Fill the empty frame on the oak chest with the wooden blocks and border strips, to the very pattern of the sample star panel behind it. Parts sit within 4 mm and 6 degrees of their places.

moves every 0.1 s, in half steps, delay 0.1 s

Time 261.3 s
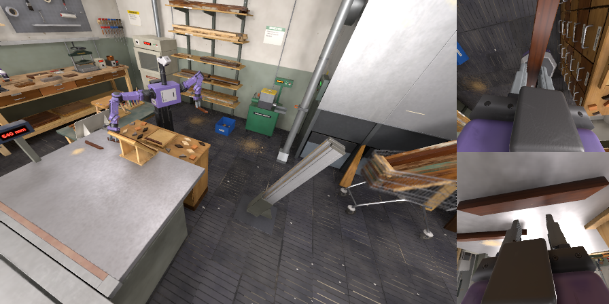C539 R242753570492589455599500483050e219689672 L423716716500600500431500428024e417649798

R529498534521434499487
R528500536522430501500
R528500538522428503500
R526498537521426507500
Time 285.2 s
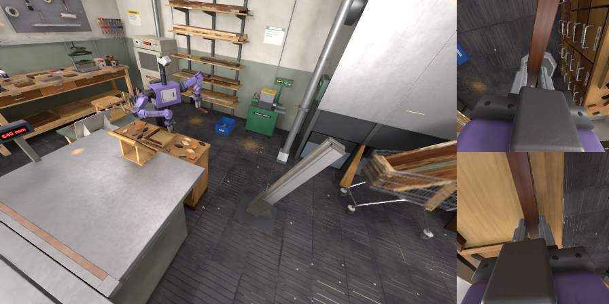C539 R356763643500600500539500592025e272715648 L423716716500600500431500428024e417649798

R500522502
R500520500
R500518500
R500514502
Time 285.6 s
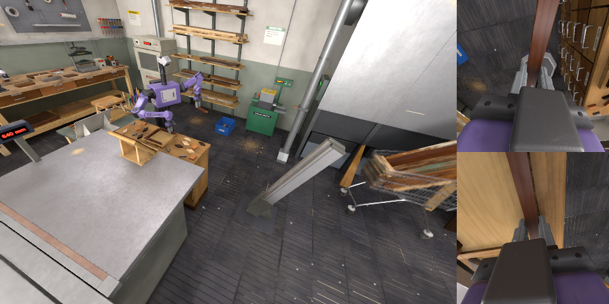C539 R356766643500600500539500592025e272716648 L423716716500600500431500428024e417649798

R500508502
R500504500
hold
hold
R500502500500500500510
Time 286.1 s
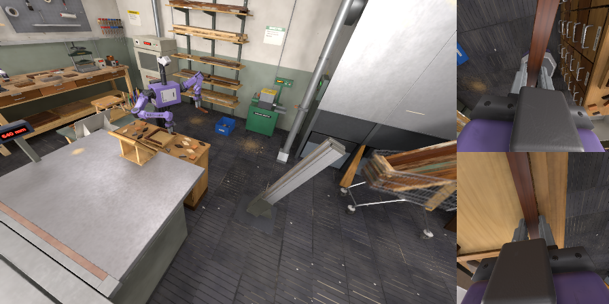C539 R356768643500600500539500592025e272717648 L423716716500600500431500428024e417649798

R500502500500500500506
hold
hold
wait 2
R500484500
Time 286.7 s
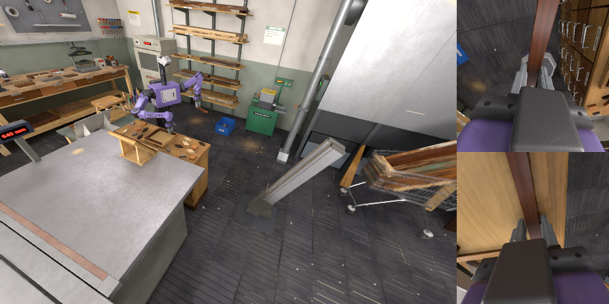C539 R356768643500600500539500592031e272717648 L423716716500600500431500428024e417649798

R500472500500498500500
R503460505500484500500
R506460510500466500500
R511460513500446500500
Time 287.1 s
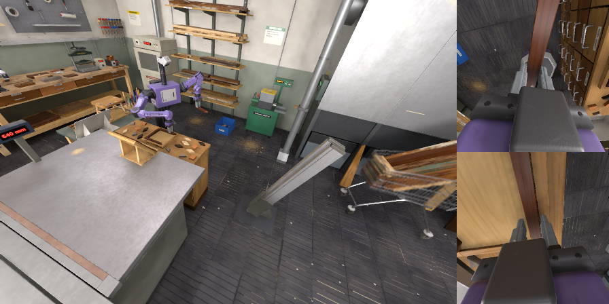C539 R356764643500600500535500594031e272715648 L423716716500600500431500428024e417649798

R513462515500432500500e514480495
R514464518500422500500
R514466518500420500500
R516466518500420500500
